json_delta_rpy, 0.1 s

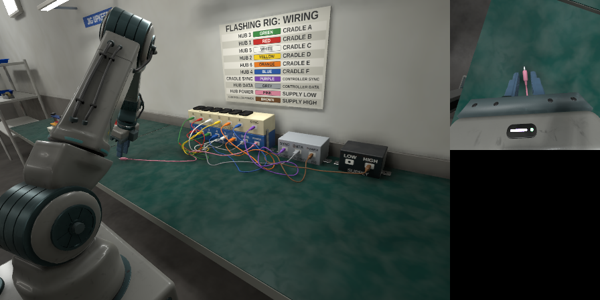R 399 473 35, -18 39 -91, 91 42 0, 24. Base. Camera 22 -413 382, 68 61 -40, 64 -77 -9

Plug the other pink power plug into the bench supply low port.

{"arm": {"position": {"x": 0.4, "y": 1.0, "z": -2.0}, "rotation": {"roll": -0.2, "pitch": -0.5, "yaw": 0.5}}}
